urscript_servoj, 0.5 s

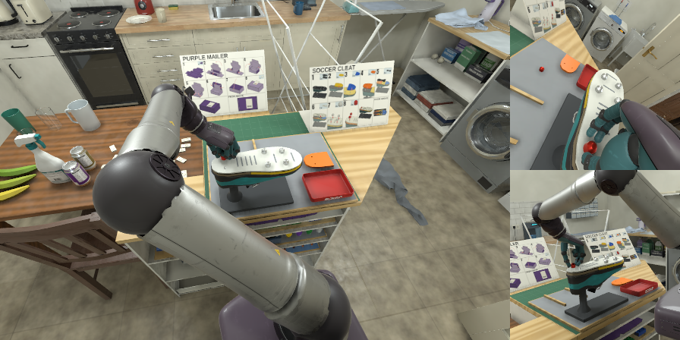R joints -54 47 -58 79 4 84 108, 537 63 233, 2 0 -100, -28 -96 -1, 21, tips 15 29 124, 24 65 126, 6 65 125, -10 40 66, -21 39 59. Torso joints 752. Base. Camera 16 132 754, 62 -21 -76, -31 -95 0
servoj([-0.9386, 0.8207, -1.0198, 1.3719, 0.0666, 1.4741, 1.8763])
rq_move(199)
set_thumb([0.015, 0.029, 0.124])
set_index([0.024, 0.065, 0.126])
set_middle([0.006, 0.065, 0.125])
set_ring([-0.010, 0.040, 0.066])
set_little([-0.021, 0.039, 0.059])
set_torso([0.752])
set_base([0.000, 0.000, 0.0000])

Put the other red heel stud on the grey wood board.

servoj([-0.8350, 0.9121, -1.0243, 1.2228, 0.1945, 1.7156, 2.0841])
rq_move(200)
set_ring([-0.010, 0.041, 0.066])
